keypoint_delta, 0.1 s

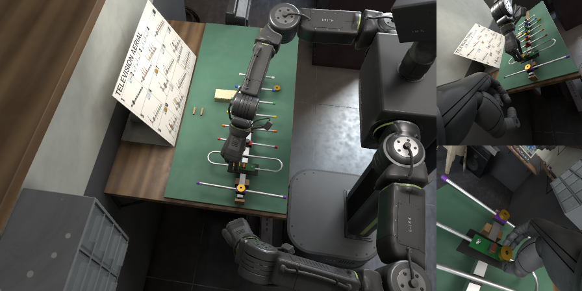R 34 1050 539, 0 100 2, -37 2 -93, 20, tips 4 25 103, 20 57 105, 6 58 104, -8 34 49, -18 35 43. L 38 933 264, 0 100 0, 37 0 -93, 3, tips 15 -28 91, 15 -51 92, 5 -37 62, -9 -34 56, -18 -33 50. Base. Camera 1122, -2 87 50, 100 2 0

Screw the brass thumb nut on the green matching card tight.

R499500500480500496518499500t500500500i499499500m500500500r500501500l500500500 L500500500t500500500i500500500m500501500r500500500l500500500 B500500500
